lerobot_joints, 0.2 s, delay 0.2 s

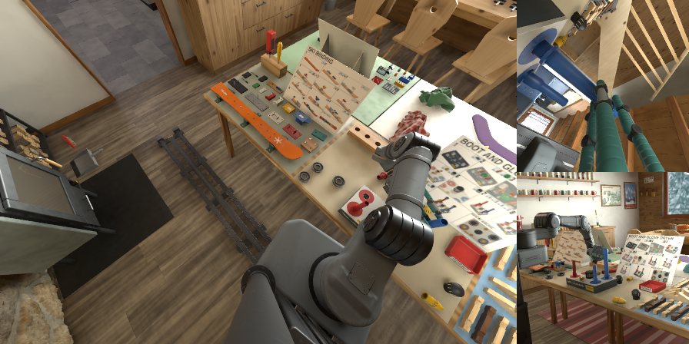R joints 8 -11 87 69 -102 135 -69, 445 -234 177, -62 -78 2, 78 -62 0, 36. Torso joints 815. Base. Camera -9 205 827, 35 25 -90, 58 -81 0
{"j1.pos": 8.2, "j2.pos": -11.1, "j3.pos": 87.2, "j4.pos": 69.4, "j5.pos": -101.8, "j6.pos": 134.9, "j7.pos": -68.6, "grip.pos": 28, "t1.pos": 815.1, "forward.pos": 0.0, "left.pos": 0.0, "turn_left.pos": 0.0}

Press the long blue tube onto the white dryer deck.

{"j1.pos": 8.1, "j2.pos": -11.0, "j3.pos": 88.2, "j4.pos": 68.3, "j5.pos": -101.6, "j6.pos": 134.5, "j7.pos": -68.4, "grip.pos": 16, "t1.pos": 815.0, "forward.pos": -0.1, "left.pos": -0.2, "turn_left.pos": 0.0}
